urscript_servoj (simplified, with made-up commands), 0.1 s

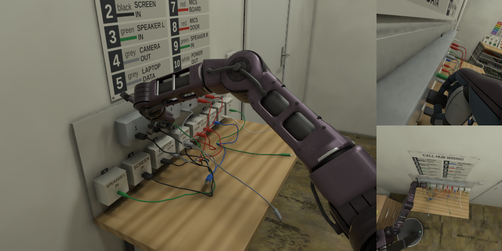R joints -38 132 -1 64 -86 66 -50, 460 -632 1059, 32 -25 -91, -55 -83 4, 8, tips 11 25 91, 15 53 93, 5 38 53, -9 36 47, -18 35 43. Torso joints 626. Base. Camera 309 173 1422, 5 -92 -40, -100 -4 -5
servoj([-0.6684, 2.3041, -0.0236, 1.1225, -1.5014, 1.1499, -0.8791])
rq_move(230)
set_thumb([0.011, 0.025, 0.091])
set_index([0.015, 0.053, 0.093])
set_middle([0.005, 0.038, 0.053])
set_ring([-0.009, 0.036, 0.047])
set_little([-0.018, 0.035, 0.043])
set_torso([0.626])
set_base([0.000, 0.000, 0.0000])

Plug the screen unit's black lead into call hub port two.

servoj([-0.6887, 2.3076, -0.0105, 1.0986, -1.4935, 1.1453, -0.8917])
rq_move(255)
set_thumb([0.018, 0.049, 0.076])
set_index([0.020, 0.027, 0.073])
set_middle([0.005, 0.037, 0.053])
